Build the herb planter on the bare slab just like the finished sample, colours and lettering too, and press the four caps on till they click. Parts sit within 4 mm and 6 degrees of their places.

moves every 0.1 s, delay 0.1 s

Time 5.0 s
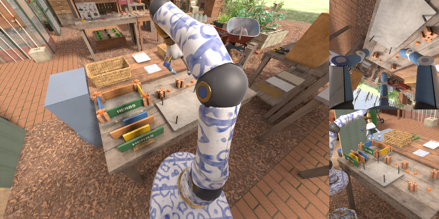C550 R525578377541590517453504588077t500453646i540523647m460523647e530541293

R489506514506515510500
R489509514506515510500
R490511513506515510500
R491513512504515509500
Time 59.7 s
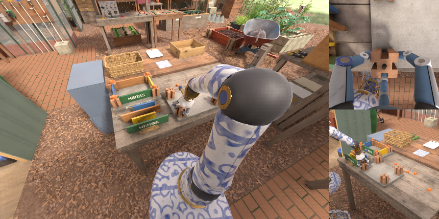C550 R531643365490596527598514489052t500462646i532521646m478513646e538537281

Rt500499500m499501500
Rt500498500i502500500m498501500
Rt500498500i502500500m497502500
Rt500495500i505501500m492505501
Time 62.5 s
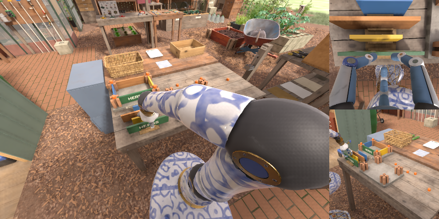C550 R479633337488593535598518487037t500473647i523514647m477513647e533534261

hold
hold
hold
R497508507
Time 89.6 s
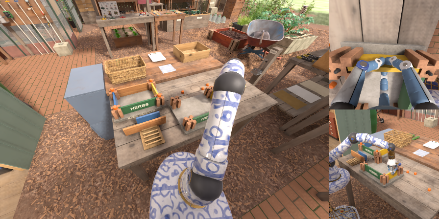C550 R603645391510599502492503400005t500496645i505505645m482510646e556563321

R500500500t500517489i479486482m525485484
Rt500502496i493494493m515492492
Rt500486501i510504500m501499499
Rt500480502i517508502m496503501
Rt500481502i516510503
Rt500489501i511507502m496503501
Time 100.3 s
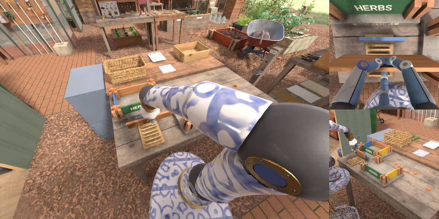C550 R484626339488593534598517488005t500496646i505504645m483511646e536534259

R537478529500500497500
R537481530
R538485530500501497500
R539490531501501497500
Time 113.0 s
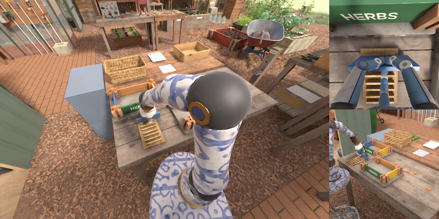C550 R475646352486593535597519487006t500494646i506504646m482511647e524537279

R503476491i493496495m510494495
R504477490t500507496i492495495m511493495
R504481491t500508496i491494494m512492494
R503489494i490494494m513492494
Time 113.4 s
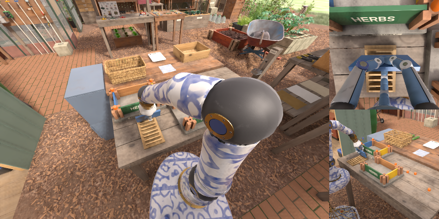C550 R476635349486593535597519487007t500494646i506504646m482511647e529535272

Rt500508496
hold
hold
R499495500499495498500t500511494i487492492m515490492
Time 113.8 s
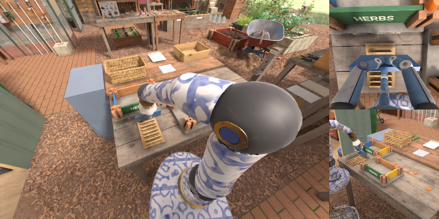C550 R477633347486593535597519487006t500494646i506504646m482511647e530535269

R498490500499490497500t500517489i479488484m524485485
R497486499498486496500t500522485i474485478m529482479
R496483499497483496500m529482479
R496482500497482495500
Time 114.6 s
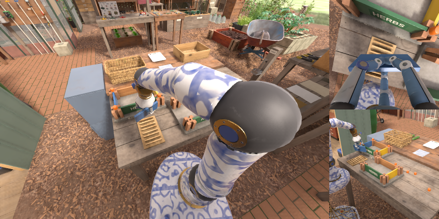C550 R475621347486596524596508525005t500495645i505504645m483510647e530535270

R495487500498482496500
R495491500497482496500
R494494499497482496500
R493497499497482497500
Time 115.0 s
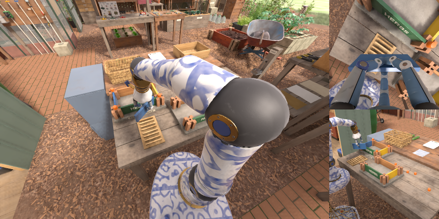C550 R473616347487598517587503550005t500495645i505504645m483510647e529535272

R493499499497482498500
R493499500497482499500
R493499499497482499500
R493500499497482499500
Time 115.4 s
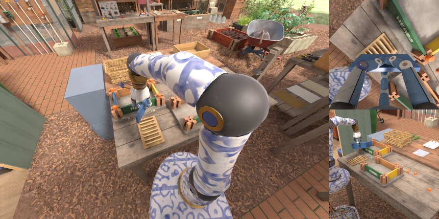C550 R470615346487599509570503571005t500495645i505504645m483510647e527536276

R493500499497482499500
R493500500497483499500
R494500499498483500500
R495499499498486500500
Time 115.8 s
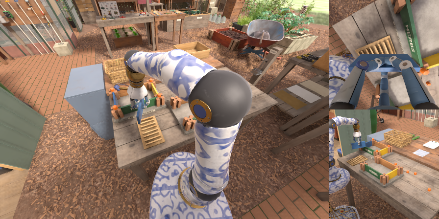C550 R467615345487599502552505585005t500495645i505504645m483510647e524538281

R496499499498490500500
R498500500499495500500
hold
hold
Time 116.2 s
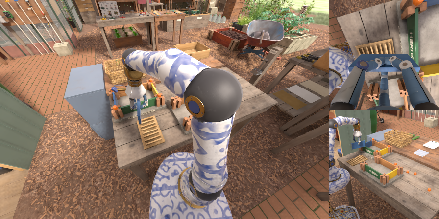C550 R465615345487599497535508593005t500495645i505504645m483510647e523539283

hold
hold
B501495502
B503486505
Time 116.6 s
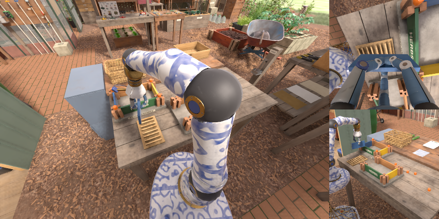C550 R465615345487599497535508593005t500495645i505504645m483510647e523539284

B505475508
B508465510
B510457513
B511450516
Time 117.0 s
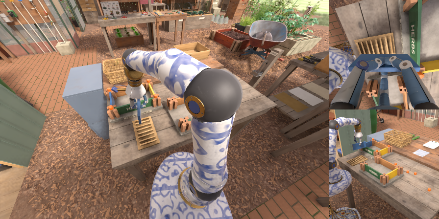C550 R465615345488599497535507593005t500495645i505504645m483510647e521539283

B513444518
B514439520
B515435521
B515433522
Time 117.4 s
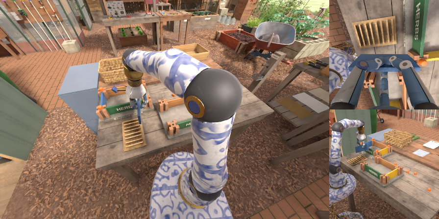C550 R465615345487599497535507593005t500495645i505504645m483510647e520539283

B516433521
B515435521
B514438520
B513442518
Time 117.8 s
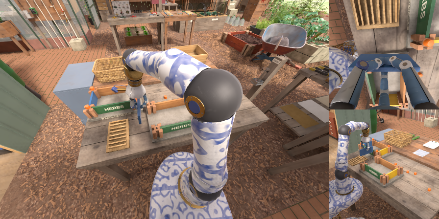C550 R465615345487599497535508593005t500495645i505504645m483510647e520539283

B512448516
B510456514
B508465512
B506474509
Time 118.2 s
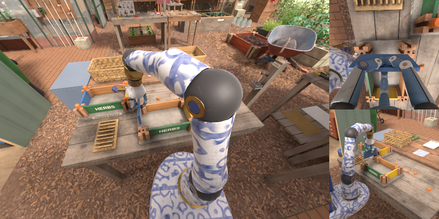C550 R465615345487599497535508593005t500495645i505504645m483510647e521539283

B503484505
hold
hold
hold
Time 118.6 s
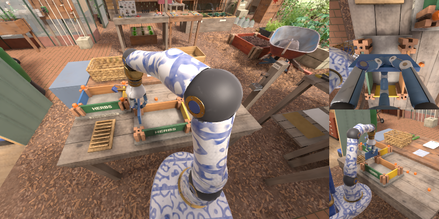C550 R465615345487599497535508593005t500495645i505504645m483510647e523539284

hold
hold
hold
R494508500501499498500
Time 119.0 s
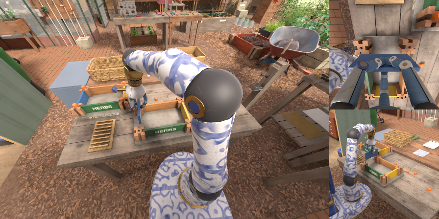C550 R465615345487599497535508593005t500495645i505504645m483510647e523539284

R489516499502498497500
R487518499502498497500
R490515499501498497500
R494513500501499498500
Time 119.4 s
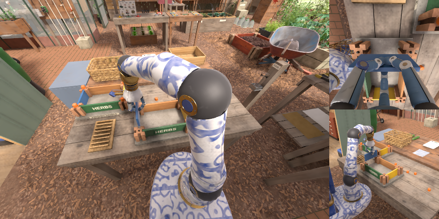C550 R461621345491600499533504594005t500495645i505504645m483510647e520540286

R497511500
R500510500
R500509500
R500506500
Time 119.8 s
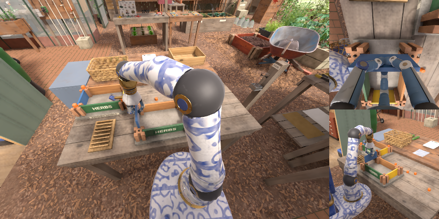C550 R460626345493600499533503594005t500495645i505504645m483510647e518541288

hold
hold
hold
R501510500
R501522500
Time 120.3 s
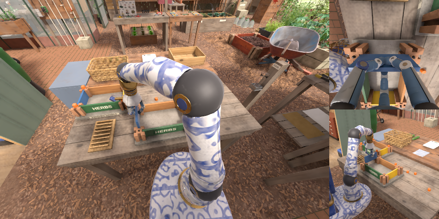C550 R460628345493600499533503594005t500495645i505504645m483510647e518541288

R500529500
R500529500
R500526500
R500520500
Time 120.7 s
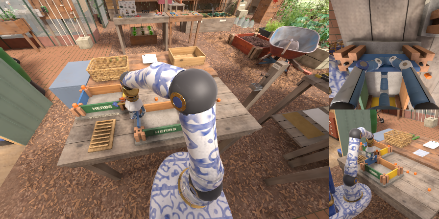C550 R460639345493600499533503594005t500495645i505504645m483510647e516543291

R501511500
R501503500
hold
hold
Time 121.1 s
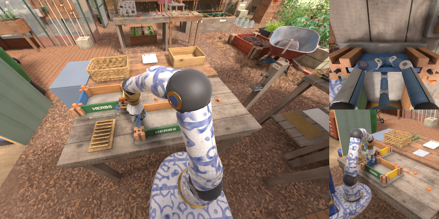C550 R460644345493600499533503594004t500495645i505504645m483510647e515544293

R500500500t500517488i478487482m526484482
Rt500503495i492495492m515491491
Rt500486500i510505500m501499498
Rt500481502i516509502m495503500
Rt500482502i516511503
Rm494503501
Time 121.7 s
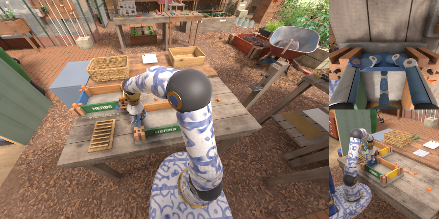C550 R460644345493600499533503594023t500480646i515508645m481511646e515544293

Rt500497500i504503500m498501500
hold
Rt500501500
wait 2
R502486502t500499500i502501500m499501500
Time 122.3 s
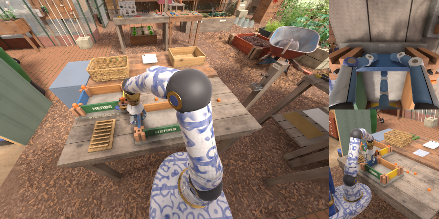C550 R460644345493600499533503594035t500474646i522513646m478513646e515544292

R506473507502502501500
R512469519506506503500
R517473532510509505500t500499500
R520482541511511506500
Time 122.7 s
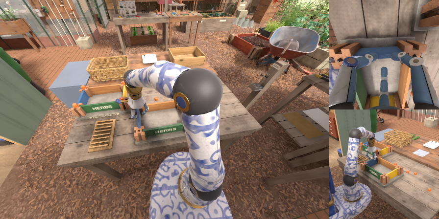C550 R463634351490599506538499592037t500474646i523514646m477513646e518542289

R521491545510512505500
R521498548508512504500
R522501548505511504500
R522502548501511503500
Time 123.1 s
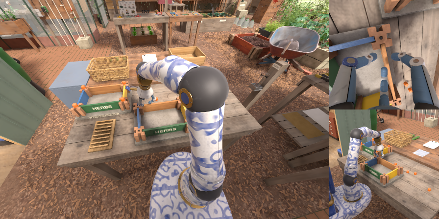C550 R472630371485597521554491584038t500473646i524514646m477513646e521541291

R522505548498512502500
R520514546496511500500
R519523543494510499500
R516529540493510498500
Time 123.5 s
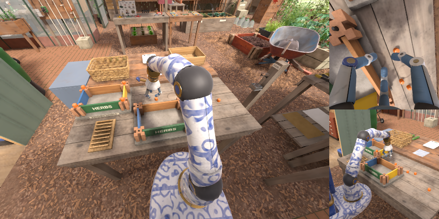C550 R482635391487597518567495574038t500473646i524514646m477513646e520549304

R515531536493509497500
R512525528494507498500
R509519520496505499500
R504510510
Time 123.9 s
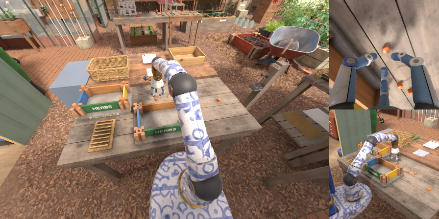C550 R488647404491599509575501566038t500473646i524514646m477513646e517564321

hold
R500499500
hold
hold
hold
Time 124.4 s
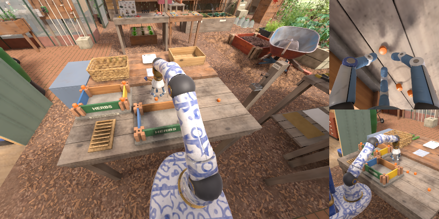C550 R488648406492599509576501565038t500473646i524514646m477513646e517567324

R500499500
hold
R500499500
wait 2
R496508501
R492516502500501499500
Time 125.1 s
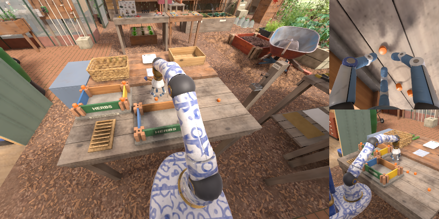C550 R488648406492599509576500565038t500473646i524514646m477513646e517567324

R492520502
R495521501
R498519501
R500516500
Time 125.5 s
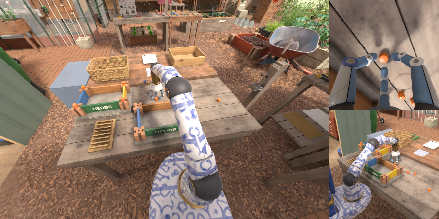C550 R485657407493599509577500564038t500473646i524514646m477513646e514571326

R500508500
R500502500
hold
Rt500505500i497498500m504498500
hold
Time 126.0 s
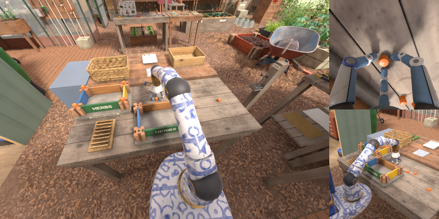C550 R485660407493599509577500564038t500473646i524514646m477513646e514573327

Rt500505500i497498500m504498500
Rt500505500i497498500m504497500
Rt500505500i497498500m504497500
Rt500505500i497498500m504497500
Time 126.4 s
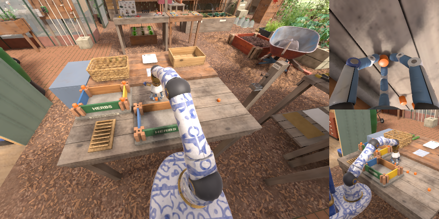C550 R485660407493599509577500564027t500480647i520511646m482511646e514573327

Rt500502500i496498500m502499500
Rt500499500m499500500
Ri496498501
hold
